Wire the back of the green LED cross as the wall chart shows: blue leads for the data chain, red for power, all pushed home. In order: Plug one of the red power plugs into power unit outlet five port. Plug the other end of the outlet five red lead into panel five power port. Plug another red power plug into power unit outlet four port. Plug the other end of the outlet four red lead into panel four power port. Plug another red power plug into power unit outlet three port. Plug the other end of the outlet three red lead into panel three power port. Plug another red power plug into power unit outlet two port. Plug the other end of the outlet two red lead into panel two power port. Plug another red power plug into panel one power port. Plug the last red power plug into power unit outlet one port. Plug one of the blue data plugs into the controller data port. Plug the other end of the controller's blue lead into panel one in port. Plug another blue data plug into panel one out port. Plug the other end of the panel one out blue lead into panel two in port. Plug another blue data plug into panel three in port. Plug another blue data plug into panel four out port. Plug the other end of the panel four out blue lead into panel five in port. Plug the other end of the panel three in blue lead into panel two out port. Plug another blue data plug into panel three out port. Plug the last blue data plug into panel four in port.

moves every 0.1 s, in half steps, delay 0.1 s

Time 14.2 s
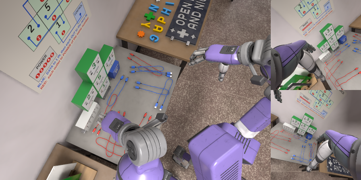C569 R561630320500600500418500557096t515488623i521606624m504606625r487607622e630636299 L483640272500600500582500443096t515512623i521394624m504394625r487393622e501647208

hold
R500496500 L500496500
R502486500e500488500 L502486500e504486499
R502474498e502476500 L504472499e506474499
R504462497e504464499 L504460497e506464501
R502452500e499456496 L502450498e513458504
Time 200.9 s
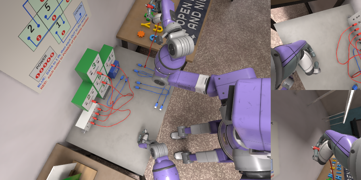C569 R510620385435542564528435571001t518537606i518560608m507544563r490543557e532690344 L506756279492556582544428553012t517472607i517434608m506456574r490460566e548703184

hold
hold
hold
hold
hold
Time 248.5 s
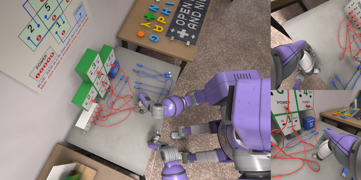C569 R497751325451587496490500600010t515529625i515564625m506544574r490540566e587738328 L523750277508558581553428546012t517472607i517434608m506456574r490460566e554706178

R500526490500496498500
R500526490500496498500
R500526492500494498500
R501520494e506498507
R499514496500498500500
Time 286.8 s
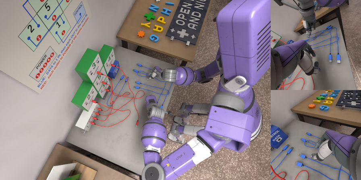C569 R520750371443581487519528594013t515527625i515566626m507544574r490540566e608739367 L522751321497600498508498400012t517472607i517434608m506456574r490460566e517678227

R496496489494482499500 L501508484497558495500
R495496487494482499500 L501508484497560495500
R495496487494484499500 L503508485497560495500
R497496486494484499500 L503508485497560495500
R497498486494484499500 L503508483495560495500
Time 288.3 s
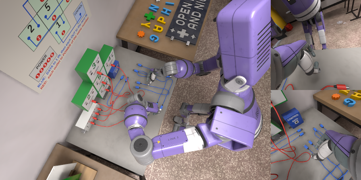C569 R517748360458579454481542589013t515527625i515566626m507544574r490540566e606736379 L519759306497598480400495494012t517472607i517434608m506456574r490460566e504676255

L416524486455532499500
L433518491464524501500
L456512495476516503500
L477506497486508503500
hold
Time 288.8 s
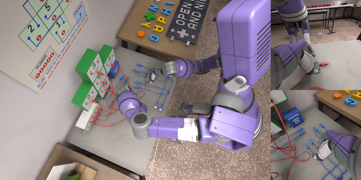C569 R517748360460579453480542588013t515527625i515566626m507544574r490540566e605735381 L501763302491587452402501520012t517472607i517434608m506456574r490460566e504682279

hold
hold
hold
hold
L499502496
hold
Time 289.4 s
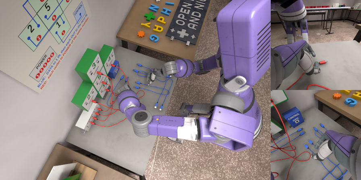C569 R517748360460578453480542588013t515527625i515566626m507544574r490540566e605735381 L500763302489586450402500521012t517472607i517434608m506456574r490460566e505682281

hold
hold
L500516490500506500500
L498532480502512500500
L497542476502514500500
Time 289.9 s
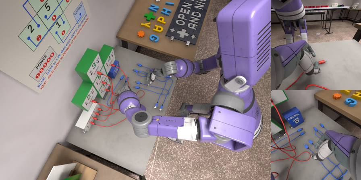C569 R518748360460578453480542588013t515527625i515566626m507544574r490540566e605735381 L500766300488586450403500523012t517472607i517434608m506456574r490460566e505683280

L498538478500512500500
L499532484
L496522491
L499512496
hold
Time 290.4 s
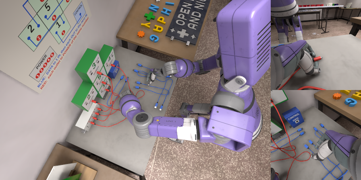C569 R518748360460578453480542588013t515527625i515566626m507544574r490540566e605735381 L499774296485586451405500530012t518472606i517434608m506456574r490460566e506688280

hold
Lt500495500i501505500
hold
hold
Li500505500
Li500505500
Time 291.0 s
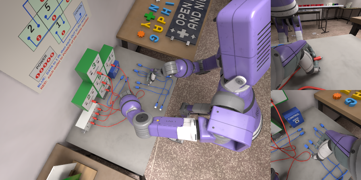C569 R518748360460578453480542588013t515527625i515566626m507544574r490540566e605735381 L499774296485586451405500530006t518468606i518438608m506456574r490460566e506688280

Lt499498500
hold
Lt499498499i500502499m500500499r500500499
Lt500495497i501505497m500500497r500500497
Lt500493496i501507496
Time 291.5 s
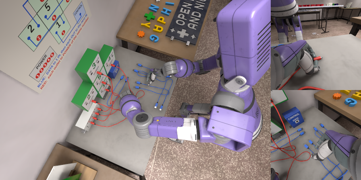C569 R518748360460578453480542588013t515527625i515566626m507544574r490540566e605735381 L499774296485586451405500530003t518467606i518442608m506456574r490460566e506688280

Lm500500497r500500497
Lt500493497i501508497m500500497r500500497
L498494500t500495499i501507498m500500497e496488501
L498480500i501506498m500500497r500500497e493480495
L500466498t501496499i501505498m500500497r500500497e491472486
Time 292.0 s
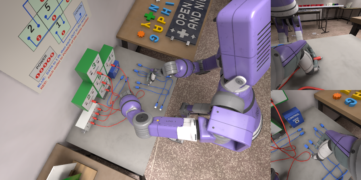C569 R518748360460579453480542588013t515527625i515566626m507544574r490540566e605735381 L499774296485586451405500530001t518465605i519443607m506456569r490460561e506687280

L500456498t501498499i501503498m500500497
L502458498500500500500m500500497r500499498
L500468500m500499498
L500482500500498500500r500499499
hold
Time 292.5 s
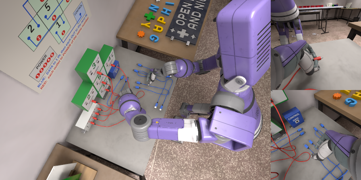C569 R517748360460578453480542588013t515527625i515566626m507544574r490540566e605735381 L499764296484586452405500530002t518466606i519443608m506456565r490459558e504681276

hold
hold
L495498495504486499500
L488496490510470500500
L480496484515456501500
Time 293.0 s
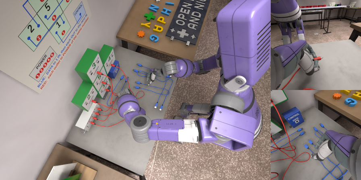C569 R518748360460578453480542588013t515527625i515566626m507544574r490540566e605735381 L499763295488587452403499523002t518466606i519443608m506455564r490459557e503680274

L478496480516448501500e501492443
L477494478517442503500t500497499i500504498r500499500e503490436
L476492480517442505500t500498499e507490431
L477494478516442507500e512492426
L477494478516442509500e514492426
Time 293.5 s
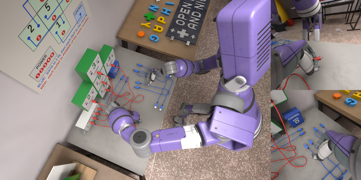C569 R518748360460578453480543588013t515527625i515566626m507544574r490540566e605735381 L494762291506593465404497474002t518466606i518443608m506455564r490458557e504678259

L477492478516442511500e519490423
L477494478515442511500e523490424
L478494480513444512500t501497499e526488427
L477494478511442514500e530486427
L477492478509442516500r500500499
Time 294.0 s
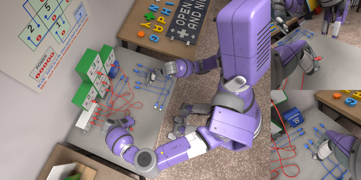C569 R518748360460578453480543588013t515527625i515566626m507544574r490540566e605735381 L488760286511598481430494428002t518466606i518443608m506455564r490458557e509676240

R500500500 L479492478507444517500m500500499
L479494478506442517500t500496498i501505497
L479494478504442518500t500497499i501504498
L480494480502444518500
L480494480501444516500
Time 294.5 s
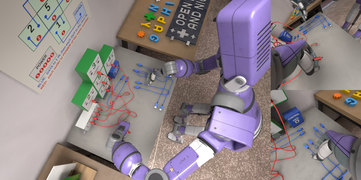C569 R517748360460578453480542588013t515527625i515566626m507544574r490540566e605735381 L482759280502599489477490403002t518466606i519443608m507455563r490458556e519672223

L482494481496446513500e530480465
L482494483493446507500e516480480
L485492489492446500500
L488494492492444491500t501496498i501505497
L491496494491444487500t500497499i500504498
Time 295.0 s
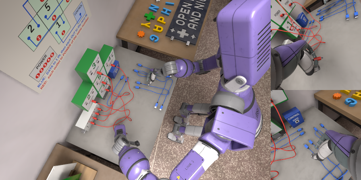C569 R517748360460578453480542588013t515527625i515566626m507544574r490540566e605735381 L477757276502599485527485405002t518466606i519443608m507455563r490458556e525668215

L491494494493446485500m500500501
L491494494493446485500r500500501
L489494494495446485500t501497499
L491496494496444482500
L491496494498444482500e491492508
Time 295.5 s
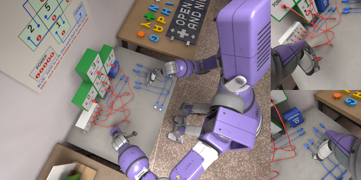C569 R518748360460578453480542588013t515527625i515566626m507544574r490540566e605735381 L476755274524596486566474430002t518466606i518443608m507455564r490458557e524667216

L491494496501446484500
L491494494501446485500
L491494494503444485500
L491496494505444483500
L493496493507444484500
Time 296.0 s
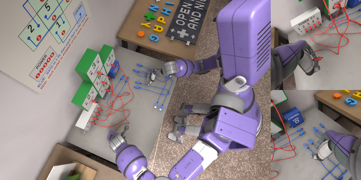C569 R518748360460578453480542588013t515527625i515566626m507544574r490540566e605735381 L474754273541591504587462469002t518466606i518443608m507455564r490458557e523666217

L493494493507444486500
L493494493507444486500
L493496493509444486500e505494495
L493496493512442487500e507494493
L491494494512442489500
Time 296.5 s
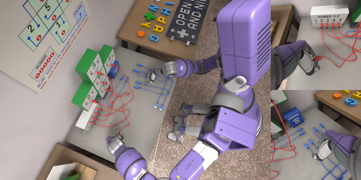C569 R517748360460578453480542588013t515527625i515566626m507544574r490540566e605735381 L472752273543584534586451512002t518466606i518443608m507455564r490458557e524666216

L493496495513444491500
L493494495513442491500
L493496493513442491500
L493496495515442493500
L493494495516442497500
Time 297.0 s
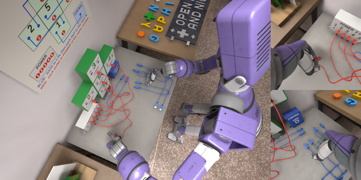C569 R517748360460578453480542588013t515527625i515566626m507544574r490540566e605736381 L469751272524575561566441546002t518466606i518443608m507455564r490458557e527666213

L493494495516440497500
L493496495516440497500
L491496498514442499500
L484500501512450500500
L475506507510462500500e482496514
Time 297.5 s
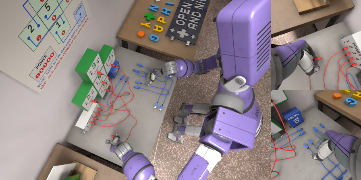C569 R517748360460578453480542588013t515527625i515566626m507544574r490540566e605736381 L466749272489566575535432565002t519466606i518443608m507455564r490458557e531666210

L458516515506478501500e469500527
L447522519502490502500e455506542
L444530524e453512548
L440526524t501496498
L442528524i501505497m500500499r500500499
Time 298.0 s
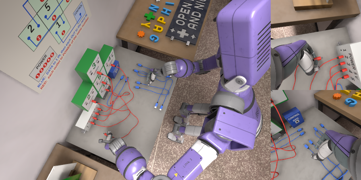C569 R517748360460579453480542588013t515527625i515566626m507544574r490540566e605735381 L453754277478562575526430566002t519466606i518443608m507455564r490458557e523667218

L440526524t500494497i501506497r500499499
L442528524t500494497i501507496
L442526524t500493497
L445526521i502508496
L447526521t501492497
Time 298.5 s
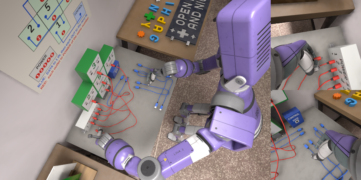C569 R517748360460579453480542588013t515527625i515566626m507544574r490540566e605735381 L437761283478562575526430566002t519466606i519443607m507455563r490457556e513674232

L458520517
L472512512
L487504505t501493497r500500499
L496502501t501496498i500505497m500500499
Lt501497499i500504498
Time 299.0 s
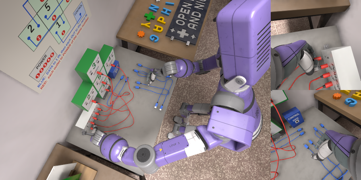C569 R517748360460579453480542588013t515527625i515566626m507544574r490540566e605735381 L430765286478563575526430566001t519466606i520443608m507455563r490457556e509681244

Lm500500501r500501501
hold
L498500500
L494500501500498500500
L488502502500496498500
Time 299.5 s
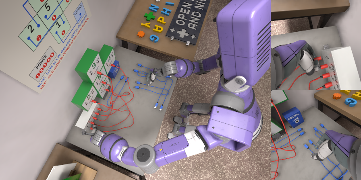C569 R518748360460578453480542588013t515527625i515566626m507544574r490540566e605735381 L429765286478563575526430566002t519466606i519443608m507455564r490458556e509681244

L487502505
L489500504500498500500
L493500504
hold
Lt501495498i500505497
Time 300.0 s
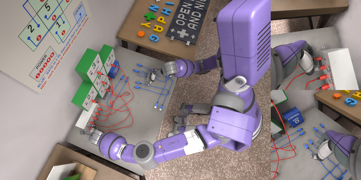C569 R518748360460578453480542588013t515527625i515566626m507544574r490540566e605735381 L427765287477563574524430567002t519466606i519443608m507455564r490458556e508682247

Li500506497
Lt501492496i501508495
L498498500498496500500t502486493i503513492r500500501
L496498501498490498500t503479488i504519487
L490498502497490496500r500499500
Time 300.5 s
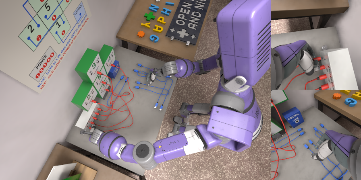C569 R518748360460578453480542588013t515527625i515566626m507544574r490540566e605735381 L427765287475563573523430568001t518466606i519444607m507455564r490458557e508682248

L485498505499492496500i505519487m500500499
L483498506499494496500t504479487i504519486r500499499
L483498506499494494500
L485496507496492493500
L485494507497492495500
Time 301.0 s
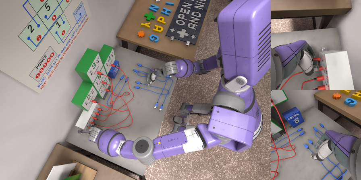C569 R518748359460578453480542588013t515527625i515566626m507544574r490540566e605735381 L425765287474566571515430570001t515465606i519444608m507455563r490456556e507683252

L487496505500498500500
L487498498503506505500
L487500498504508509500
L488500500504508509500
L490500502500502502500t504479487
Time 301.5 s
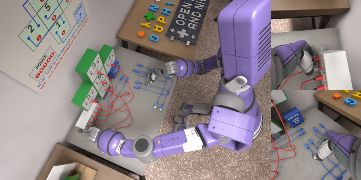C569 R518748360459578453480542588013t515527625i515566626m507544574r490540566e605735381 L425765288474565572518430569001t516465606i519444608m507455563r490456556e506683253

L491500504499496496500
L491498504499494496500
hold
L490498502
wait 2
L496500499501504504500e499492494
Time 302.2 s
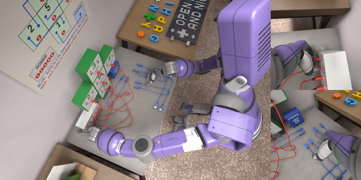C569 R518748360460578453480542588013t515527625i515566626m507544574r490540566e605735381 L424765288473565571515430570001t515465606i519444608m507455563r490456556e506683254

L504500497502508508500e502490479
L504500497
hold
Lt504481488i504518488r500500499
Lt503483489i503516489
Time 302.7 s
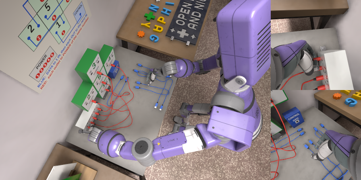C569 R517748360460578453480542588013t515527625i515566626m507544574r490540566e605735381 L425765288474564572520430569001t516465606i519444608m507455563r490456556e507682251

Lt503484491i503515491m500499499
Lt502489494i502511494
Lt501494497i501506497
Lt500499500i500501500m500501501
Lt500501500i500499500
Lt500502500i500498500
Lt500502499i500498499
Lt500503499i500498499
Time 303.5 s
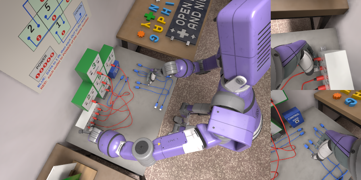C569 R518748360460578453480542588013t515527625i515566626m507544574r490540566e605735381 L425765288474564572520430569004t517467607i518442608m507455563r490457555e507682251

Lt500507500i499492499m500501504r500502504
Lt500505500i499493500m500500506r500503506
Lt500502500m500500506r500502507
Lm500500506r500501506
L505496493502502500500m500501505r500500505
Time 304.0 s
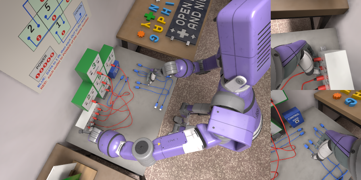C569 R518748360460578453480542588013t515527625i515566626m507544574r490540566e605735381 L425765288474564572520430569014t517474606i517434608m507456569r490459561e507682251

L511488484502506502500
L521480471500508502500
L533474463500508502500m500500501
L551472459500506502500
L569474459e536456413
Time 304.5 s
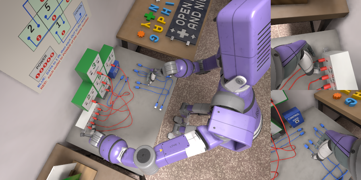C569 R517748360460578453480542588013t515527625i515566626m507544574r490540566e605735381 L429761283476563574524430567012t517473606i517434608m507457574r490459566e509678241

L582476461502504500500e544456414
L589478464
R496500503502498500500 L589480474498508498500
R491498506504494501500 L584480493494518499500
R486498511506490501500 L582482514488532502500
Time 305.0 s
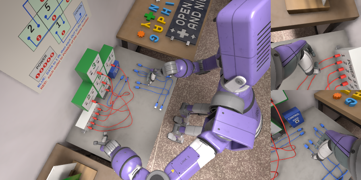C569 R517748360460579453479542588013t515527625i515566626m507544574r490540566e605735381 L450755273479563575527431567012t517473606i517434608m507457574r490459566e521668220

R482498514506484501500 L575484538482546504500
R477500517508482500500 L573486550479554506500
R475498519511482502500 L571484557479558508500
R475498519511480502500 L573484559479558508500e496492503
R477498519509480502500 L573486559480556510500e489488508
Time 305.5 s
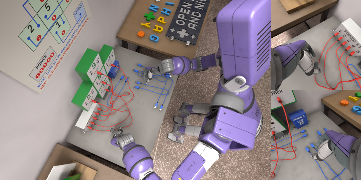C569 R512748363466582454467536587013t515527625i515566626m507544574r490540566e602733386 L471751282504574567556443560012t517473606i517434608m507457574r490459566e526666214

R477498519509480502500 L573486557482556512500
R477498519509480504500 L571486557482556514500
R477496517509480504500 L571484557485556515500
R477498519509482504500 L573486559487556517500
R475498519509482504500 L575486558487554519500
